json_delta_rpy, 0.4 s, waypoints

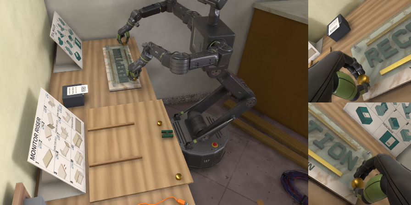R 518 -412 62, 0 0 -100, 100 7 0, 18, tips 10 30 124, 23 61 124, 6 64 125, -10 42 56, -22 42 51. L 513 59 63, 0 0 -100, -100 -7 0, 17, tips 21 -30 124, 23 -64 125, 6 -60 125, -10 -42 56, -22 -42 51. Base. Camera 689 1367 984, -17 -74 -65, -98 21 1

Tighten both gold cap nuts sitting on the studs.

{"right": {"position": {"x": 0.2, "y": -2.4, "z": -0.5}, "rotation": {"roll": -0.3, "pitch": 0.5, "yaw": -3.1}, "grip": 0.02, "thumb": {"thumb_x": 14.1, "thumb_y": 25.3, "thumb_z": -10.1}, "index": {"index_x": -1.1, "index_y": -6.6, "index_z": -2.5}, "middle": {"middle_x": -0.9, "middle_y": -13.9, "middle_z": -5.8}, "ring": {"ring_x": -0.3, "ring_y": 0.3, "ring_z": -0.4}, "little": {"little_x": 0.7, "little_y": -0.9, "little_z": 0.7}}, "left": {"position": {"x": -0.2, "y": -1.4, "z": -0.1}, "rotation": {"roll": 0.0, "pitch": 0.1, "yaw": -3.3}, "grip": 0.02, "thumb": {"thumb_x": -12.1, "thumb_y": -23.9, "thumb_z": -10.0}, "index": {"index_x": -1.3, "index_y": 13.3, "index_z": -4.3}, "middle": {"middle_x": -0.1, "middle_y": 8.1, "middle_z": -4.0}, "ring": {"ring_x": -0.1, "ring_y": -1.0, "ring_z": -0.6}, "little": {"little_x": 0.4, "little_y": 0.0, "little_z": 0.0}}, "base": {"forward": 0.0, "left": -0.1, "turn_left": 0.0}}
